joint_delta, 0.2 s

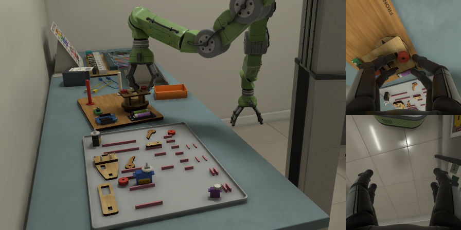R joints 92 -14 25 45 162 66 62, 71 -458 601, 0 0 -100, 99 13 0, 126, tips 18 -74 147, 18 74 147, -18 74 147, -18 -74 147. L joints -29 32 3 74 117 144 146, 533 -27 926, 0 10 -99, -100 6 0, 34, tips 18 25 146, 18 -25 147, -18 -25 146, -18 25 146. Torso joints 789. Base. Camera 314 1284 1314, 8 -93 -36, -100 -7 -3

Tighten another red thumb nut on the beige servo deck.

Rt500500500i500500500m500500500r500500500 L501509489498490525652499t500500500i500500500m500500500r500500500
